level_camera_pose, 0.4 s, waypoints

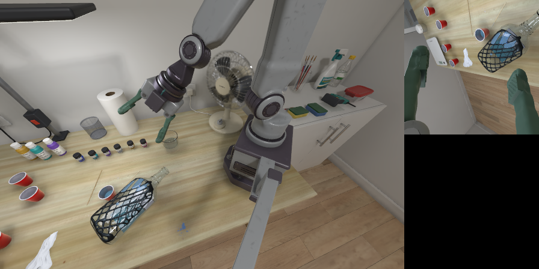R -156 235 269, -66 75 -7, 73 62 -29, 100. Camera 548, 0 71 70, 100 0 0
R461559317434575493573562471100

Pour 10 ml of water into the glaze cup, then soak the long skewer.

R462576333448585510585552504100
